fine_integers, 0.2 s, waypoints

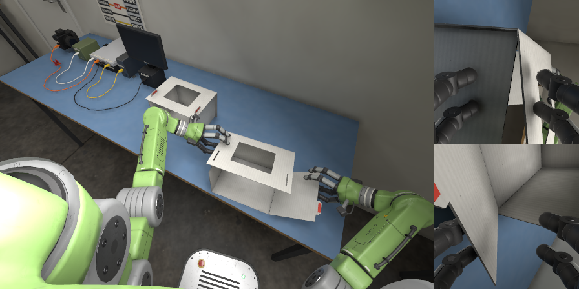R 468 -247 117, 38 71 -59, 24 54 81, 62, tips 18 -39 147, 18 39 147, -18 39 147, -18 -39 147. L 515 109 168, 14 -89 -44, 7 -43 90, 57, tips 18 36 147, 18 -36 146, -18 -36 147, -18 36 147. Base. Camera 103 18 755, 56 15 -82, 26 -97 0
46763,-24707,11653,5820,25409,12722,6237,1842,-3910,14663,1842,3927,14684,-1842,3898,14683,-1842,-3874,14675,51489,10881,16847,20163,1620,937,5675,1844,3626,14657,1842,-3649,14636,-1842,-3610,14655,-1842,3645,14674,0,0,0

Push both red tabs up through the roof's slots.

46876,-22444,14680,5178,25018,13821,6248,1842,-3936,14663,1842,3957,14688,-1842,3841,14607,-1842,-3916,14658,51481,10885,16818,20163,1623,941,5669,1844,3607,14658,1842,-3620,14632,-1842,-3576,14655,-1842,3412,14661,13,-5,3
